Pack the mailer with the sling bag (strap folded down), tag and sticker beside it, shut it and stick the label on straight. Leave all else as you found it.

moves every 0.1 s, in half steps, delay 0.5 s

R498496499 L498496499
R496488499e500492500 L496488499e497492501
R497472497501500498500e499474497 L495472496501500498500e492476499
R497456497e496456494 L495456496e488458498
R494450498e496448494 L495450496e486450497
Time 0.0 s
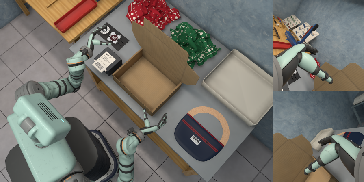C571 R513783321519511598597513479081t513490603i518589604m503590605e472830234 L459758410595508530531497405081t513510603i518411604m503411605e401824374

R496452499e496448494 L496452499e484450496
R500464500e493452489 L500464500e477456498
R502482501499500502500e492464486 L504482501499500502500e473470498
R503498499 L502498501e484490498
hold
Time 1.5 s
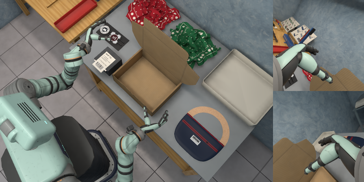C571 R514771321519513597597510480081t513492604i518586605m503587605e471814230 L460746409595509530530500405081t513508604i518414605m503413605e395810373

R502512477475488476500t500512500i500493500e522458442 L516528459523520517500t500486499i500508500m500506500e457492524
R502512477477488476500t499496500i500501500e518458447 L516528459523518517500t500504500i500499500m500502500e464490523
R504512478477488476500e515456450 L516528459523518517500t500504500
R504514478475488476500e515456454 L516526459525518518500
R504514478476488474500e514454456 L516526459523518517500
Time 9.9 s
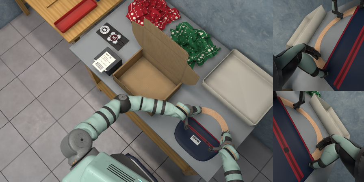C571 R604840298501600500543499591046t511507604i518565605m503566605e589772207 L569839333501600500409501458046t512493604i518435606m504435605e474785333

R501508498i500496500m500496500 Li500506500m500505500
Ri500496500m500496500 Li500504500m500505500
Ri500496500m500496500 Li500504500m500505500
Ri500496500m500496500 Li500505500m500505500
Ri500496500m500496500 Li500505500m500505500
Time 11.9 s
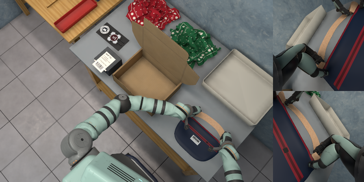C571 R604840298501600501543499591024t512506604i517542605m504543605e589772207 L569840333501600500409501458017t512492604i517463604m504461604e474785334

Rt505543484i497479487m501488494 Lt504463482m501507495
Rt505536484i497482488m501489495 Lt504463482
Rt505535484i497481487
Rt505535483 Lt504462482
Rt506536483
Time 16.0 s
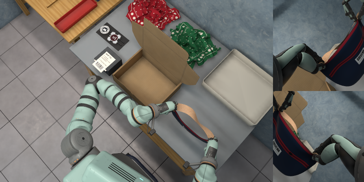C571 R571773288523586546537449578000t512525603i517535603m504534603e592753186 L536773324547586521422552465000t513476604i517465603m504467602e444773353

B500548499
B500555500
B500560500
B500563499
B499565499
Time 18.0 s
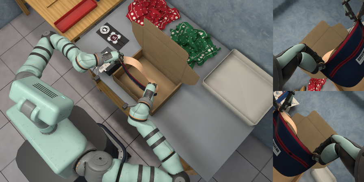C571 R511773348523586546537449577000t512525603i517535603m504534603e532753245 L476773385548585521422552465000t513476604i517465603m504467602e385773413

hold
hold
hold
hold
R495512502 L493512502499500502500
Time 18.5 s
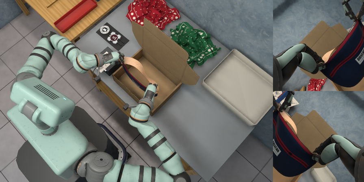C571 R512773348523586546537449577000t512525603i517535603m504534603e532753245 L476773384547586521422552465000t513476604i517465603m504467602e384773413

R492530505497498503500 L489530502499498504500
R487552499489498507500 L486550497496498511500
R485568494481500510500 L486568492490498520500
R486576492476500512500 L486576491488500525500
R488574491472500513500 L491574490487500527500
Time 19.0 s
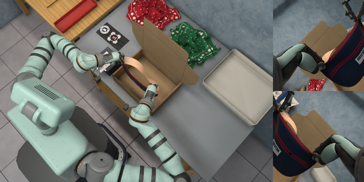C571 R512773348523586546537448577000t512525603i517535603m504534603e532753245 L476773384547586521422552465000t513476604i517465603m504467602e385773413

R496560499470500512500 L500560496487500529500
R504544506469500514500 L506544502486500531500
R509534510468500516500 L509536510485500533500
R508530512468500516500e503482542 L511532511485500533500
R510528512469500514500 L511528511486500531500
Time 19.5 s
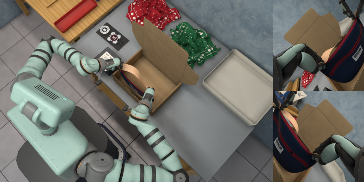C571 R509791347515594532540465584000t512525603i517535603m504534603e532760248 L473791383532594515415535461000t513476604i517465603m504467602e382779411

R510528512469500514500 L511528511486500531500
R508526512468500516500 L512528509486500531500
R510524512469500514500 L513524511486500531500
R510524512469500514500 L513524511486500531500
R513524516469500514500 L515524512487500529500
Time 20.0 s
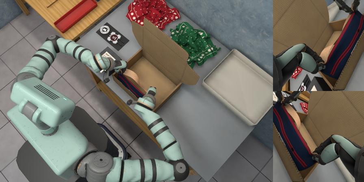C571 R510804348501600503543497590000t512525603i517535603m504534603e532759257 L474804384502600501409502458000t513476604i517465603m504467603e388777411

R524526526472500513500 L525524524487500527500
R537526538477500510500 L537526538489500524500
R540524541487500506500i496479485 L542524542492500514500
R541524539496500500500 L540524541
R536528535503500497500 L534528534503500497500
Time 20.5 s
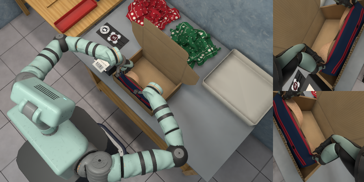C571 R513812351487595472541531586000t512526603i517536603m504534603e531758270 L477813387472595487414469460000t513476604i517465603m504467603e399773409

R531532531510500495500 L531532531506500489500t505464481
R529538526516500491500 L525538529509500482500
R524542522525500486500 L520542525514500475500
R518540515530500484500 L514540518516500470500
R512534507532500484500 L508536512517500468500
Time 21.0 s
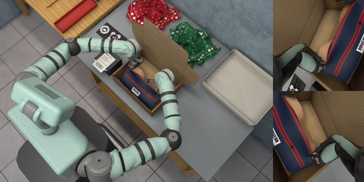C571 R523820362480588458538547580000t512526603i517536603m504534603e526761286 L488820397457588480420453463000t513476604i517465603m504467603e412772403

R506528502532500484500 L502528505515500467500
R501522498532500484500 L499520502515500467500
R499514497526500488500 L497514501512500475500
R499508497515500493500 L498508499508500484500
R498504499508500497500 L498504499
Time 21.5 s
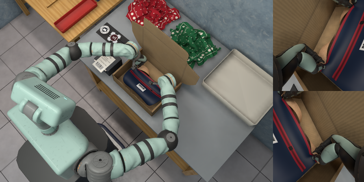C571 R530832369488596475541527587000t512526603i517536603m504534603e524769287 L495832404475596488413472459000t513476604i517465603m504467603e412779400

hold
Ri496479486
R499496497
hold
hold
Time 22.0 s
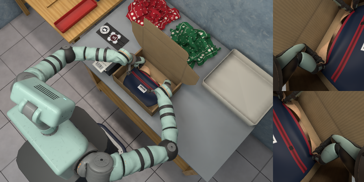C571 R531837369498600496543505590000t512526603i517535603m504534603e525776278 L496837405496600499409496458000t513476604i517465603m504467603e402787401

hold
Rt505532484i497483488m501494495 Lt504467484i497517489m501505496
Rt503518494i499498498m500506500 Lt502480493i499502497m500493500
Rt501501500i501517503m499521503 Lt500498500i501484502m499480503
Rt501493501i500519502m500523502 Lt500505501i500480503m500477504
Rt501490502i500521501m500520501 Lt500509501i501478501m500480501
Ri500513500m500510500 Lt500508501i501486500m500489500
Rt500496501i500506500m500503500 Li500495500m500496500
Rt500499500i500501500 Lt500501500
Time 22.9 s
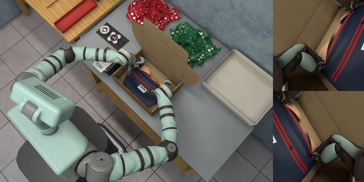C571 R531837370498600497543504590000t512526603i517536603m504535603e525777277 L496838406496600499409496458000t513475604i517465603m504466603e402787401

R498492499503500499500i500499500m500499500 L499490497501502498500
R498482499505500498500 L498482499502502494500i500501500
R499470497510500495500 L496470499504500489500
R499456497514500492500 L496456499506498485500
R496454499514500492500 L498454499508500486500
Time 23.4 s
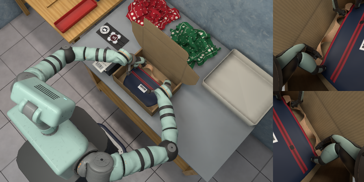C571 R532837370498600497543504590027t513520605i517559605m503560605e525777277 L496838406496600499409496458027t513480604i518440605m503441605e402787401

R498464499510500495500 L498464499506500489500
R499478497508500497500 L498478499502500494500
hold
hold
hold
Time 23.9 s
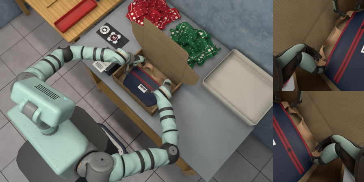C571 R532831370502600504543496590026t513520604i517559605m503559605e526776273 L496831406504600502409504458027t513481604i518441605m503441606e399787402

R499508497497504501500t500494500i500506500m500506500 L496508499499496502500t500506500i500494500m500494499
R500520496494508504500t500493500i500507500m500507500 L494518500498490506500i500493500
R500528496492512505500 L494528500495488507500t500506500m500494500
R500534496492514503500 L496534499495488507500
R497532497493508502500 L496532500497490507500
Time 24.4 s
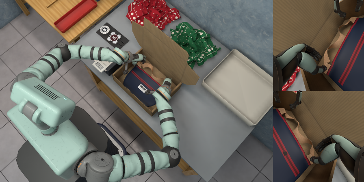C571 R532827370505599510543489590026t513520604i517558605m503559605e527775271 L496827406509599504410510458027t513481604i518441605m503441606e397786403

R499526497495504502500 L496528499498496506500
R499522497 L497522497
R497518497497500501500 L497518497499500502500
R497510497 L498510499
Rt500503500i500497500m500497500 L498506499t500497501i500503500m500503500
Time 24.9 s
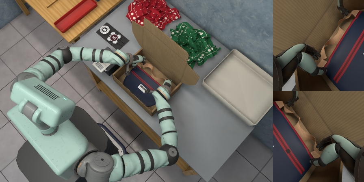C571 R532833369502600504551495586039t513514604i517565605m503565605e525778273 L495833406504600502413504451039t513486604i518435605m503435605e398789401

Rt500505500i500495500m500495500 Lt500495501i500505500m500505500
Lm500505500
Ri500495500m500495500 Lt501495500i500505500m500505500
Ri500495500m500495500 Lt501495500i500505500m500505500
Rt500504500i500495500m500495500 Lt501494500i500505500m500505500
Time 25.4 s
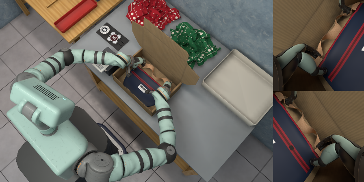C571 R532839368500600501552499585039t513514604i518566605m503566605e523780275 L495839406501600501414501449040t513486604i518434605m503434605e400790399

Rt500499500i500495500m500495500 Lt501499500i500505500m500505500
Ri500495500m500495500 Li500505500m500505500
Ri500495500m500495500 Li500505500m500505500
Ri500495500m500495500 Li500506500m500506500
Ri500495500m500495500 Li500506500m500506500
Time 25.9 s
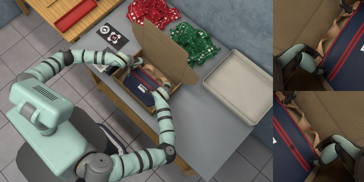C571 R531839368500600501552499585031t513516604i517559605m503560605e523780275 L494839405500600500414500449031t512484605i518441605m503441605e400790399

Ri500494500m500495500 Li500506500m500506500
Ri500494500m500495500 Li500506500m500506500
Ri500494500m500495500 Li500506500m500506500
Ri500493499m500495500 Li500507499m500506500
Ri500493499m500495500 Li500507498m500506499
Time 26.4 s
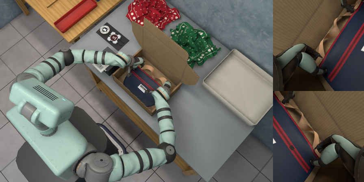C571 R532839368500600501552499585026t512515604i517553605m503553605e523780275 L495839406500600500414500449025t512485605i518448606m503448606e400790399

Ri500493499m500495500 Li500506498m500506499
Ri500495499m500495500 Lt502481496i499510496m500504497
Ri500496499m500495500 Lt503467489i498517491m501508495
Rt501510499i499496499m500498499 Lt505456481i497523486m501510493
Rt502526494i498487494m501494496 Lt505463482i497521486m501510495
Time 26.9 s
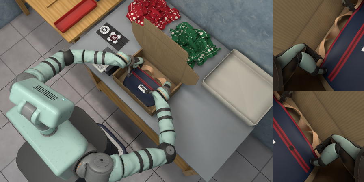C571 R532839368500600501552499585019t513514604i518546606m503546605e523780275 L495839406500600500414500449017t512485605i518456606m503456606e400790399

Rt504539485i497479487m501490493
Rt505539482i497479486m501488493 Lt505463481i496522485m501510495
Rt505536483i496480486m501490495 Lt505462481m501510494
R500502500m501490495 L497504501t505461480
R500494500497500501500t505537482m501490494 L498496499499500504500
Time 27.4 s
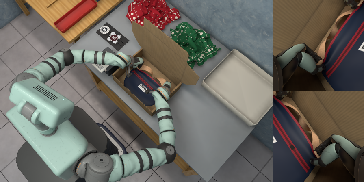C571 R532839368500600501552499585011t513515604i518539604m503539605e523780275 L495839405500600500414500449000t513476603i517465603m503464602e400790399

R500482500492500505500t505538481 L498484499495500509500
R498464499484500509500e510462523 L496464499489500517500
R493448495476498512500 L493448495486502525500t505462479
R489444489473496515500 L489446489486504527500e536454512
R484448485472494517500 L487448484486506527500t505461479
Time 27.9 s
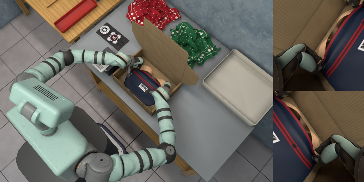C571 R532839368500600501552499585000t513524603i517535603m504535603e523780275 L495839406501600500414501449000t513475604i518463604m504465603e400790399

R480450484475494514500 L482448480486506525500
R476448480481494512500 L477448476488506521500
R471450474484494509500 L474450473491506518500
R468452471486494508500 L471452470493504512500
R466456466492496505500 L467456468495504507500
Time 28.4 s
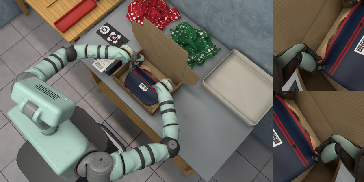C571 R530830367491598483550519584000t513526604i518537604m504535603e526771280 L493830404483598491415481451000t513474604i518463604m504465604e406783402

R466462466495496502500 L466462466498506506500
R470470472497494501500 L468470471499506504500
R478478479 L476478478
R488488487 L488488487
R496494494 L495494496
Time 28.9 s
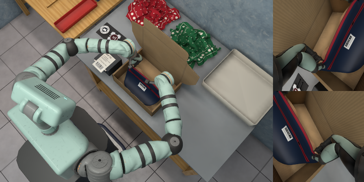C571 R524817360482592466542539582000t513526604i518537604m504535603e528762282 L487817398466592483418462458000t513474604i518463604m504465604e408774405

hold
hold
R498512499497500501500 L498512499499500504500
R501528503495500502500 L501528503498500506500
R511536511492500503500 L511536511497500507500
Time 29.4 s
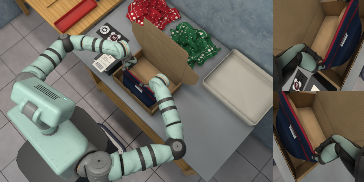C571 R517810354483592464539540583000t514526604i518537604m504535603e530757277 L480810391463592483417460461000t513474604i518463604m504465604e405771408

R520536520492500503500 L520536520495500507500
R529530530 L528530528
R534524534 L532524534
R533524532503500497500 L532524534503500497500
R529530526508502495500 L530530528505498491500
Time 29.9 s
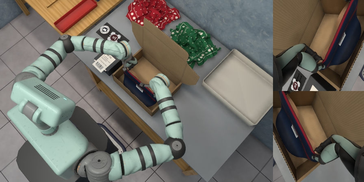C571 R517813354481590462539543582000t514526604i518537604m504535603e530759278 L480813391461590482418457462000t513474604i518463604m504465604e406772407

R524536520516504491500 L523534524509496482500
R519536518525506486500 L518536520514496475500
R513536511528506483500 L512536513515494472500
R511532506530506484500 L505534508516494470500
R505526504532506484500 L500528504517494468500
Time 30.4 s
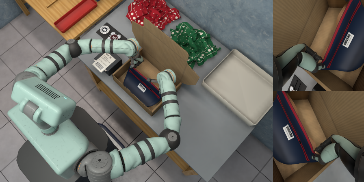C571 R526823363480589459538546580000t513526604i518537604m504536604e525764288 L488823400458588480420453463000t513474604i518463604m504465604e413775401

R500522500530506484500 L497522501516494470500
R499516497522504487500 L498514499513496477500
R497508497514502492500 L498508499508498486500
R498502499508500497500
R498500499 L498500499501500498500
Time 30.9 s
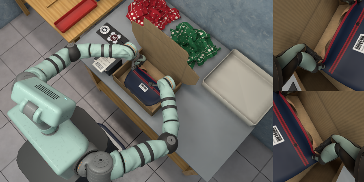C571 R531833368489597479546524585000t514526604i518537604m504535603e524772283 L494834405479597489414476455000t513474604i518463604m504465604e409783400

hold
hold
R495498496 L495498496
R492498493 L492498493
R490498492 L491500490
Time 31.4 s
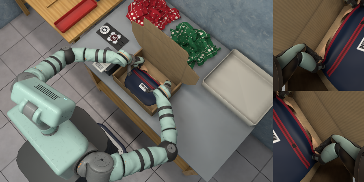C571 R532838368498600497550504586000t514526604i518537604m504535603e524778277 L495838406496600498413496450000t513474604i518462604m504465604e401789400

R490500492t504536482 L491500490t505462480i496523485
Rt503528488i498486492m500498497 Lt503470486i498514491m500503496
Rt500510497i500505500m500511501 Lt501489497i500495501m500489501
Rt499497500i501517502m500518502 Lt500502500i500483501m499483502
Rt499494501i500519502m500518502 L498498499t500505501i500483501m498481502
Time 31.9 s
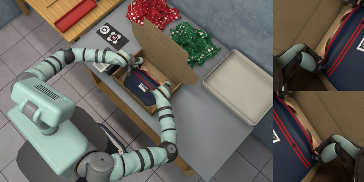C571 R531838368498600497550503586000t514526604i518537604m504535603e524778276 L494838405497600498413496450000t513474604i518462604m504465604e401789400

Rt499491502i499518500m501516501 Lt500509501i500483499m498485500
R499496497t500495501i499508499m501509500 Lt500506501i500487499m499492500
Rm501506500 Lt500502500i500491499m500497500
R498496499i500499500 L498496499501500498500i500499501m500500501
R498486499503498497500m500499501 L499486497502502494500t500496500i500497501m501500500
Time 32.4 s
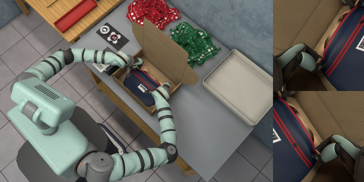C571 R530838367498600497550504586001t513529603i518543605m503544604e524779275 L493838404496600498413496450002t513471603i518456605m505456604e400790400

R496474499508496495500t500506499m500499500 L499474497505504493500t501489498i500503500m500502499
R494460498513494494500t501512497i500496499m500497499 L496458499507506488500t501482495i500508498m500505498
R496448499516492491500t501518495i500492498m500496498 L497448497508508484500t502481494i500511498m500506498
R496454499515492493500t500496501i500500501m499499501 L497456497508508486500t499508501i500501501m500500501
R498470499510496495500m499500501 L499470497506506489500t499507503m500499501
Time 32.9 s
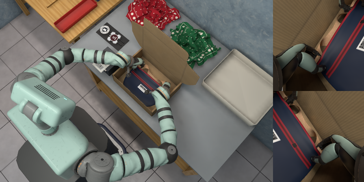C571 R530838367498600497550504586024t513522604i517558605m504559605e524779275 L493838404497600498413497450026t513478605i518438604m503442605e400790400

R498484499505498498500 L498484499t499503501i500499500m500501500
Lt499508501i500500501m500498500
hold
Lm500498501
R498498499t500498500i500501500m500501500 L499498497t500506501i500498500m500498501
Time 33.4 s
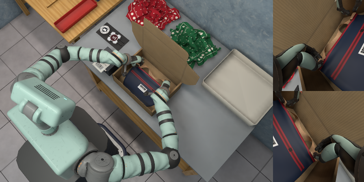C571 R530828367504599509545490589007t514534601i517552604m504556604e527776269 L493828404509600504411510456005t514463601i518446604m503446604e395789403

R500508500496504500500t500493500i500507500m500507500 L502508501497496503500t500509501i500493500m500493501
R503520503492506503500t500491500i500509500m500509500 L503520503495494507500t500510501i500491500m500491500
R504530506492508505500 L504530506496492509500
R505534504490508505500 L504534506496492509500
R502530501492506503500 L501530503495494507500
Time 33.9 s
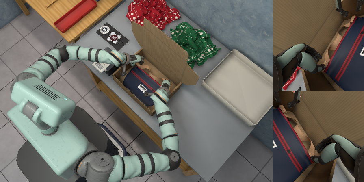C571 R530827367505599511544488589022t513522605i517557606m503557605e527776268 L493827404511599506411512457020t512476604i518443606m503443605e394788403

R498526499495504502500e494504515 L500526500498498506500
R496522499 L498522499499500504500
R498516499499500502500 L496516499
R498508499 L497508497
Lt501501500
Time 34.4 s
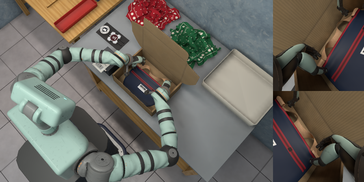C571 R531834368502600504549495587039t513514605i517565606m503565605e525778273 L495834405504600502413505452039t512486605i518435606m503434605e398790401

Rt501506500i500494499m500495500 L500508500t501494500i500506500m500505500
hold
Ri500494500m500495500 Lt501495500i500506500m500505500
Ri500495500m500495500 Lt501498500i500507500m500505500
Rt501500500i500496500m500495500 Lt501500500i500507500m500505500
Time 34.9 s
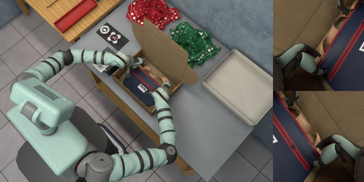C571 R531839368500600501551499586039t512514604i517566606m503566605e524779275 L494838405501600501413501451039t512486605i518434606m503434605e399791399

Ri500494500m500495500 Li500507500m500505500
Ri500495500m500495500 Li500507500m500506500
Ri500495500m500495500 Li500508499m500506500
Ri500494500m500495500 Li500508499m500506500
Ri500495500m500495500 Li500508499m500506500
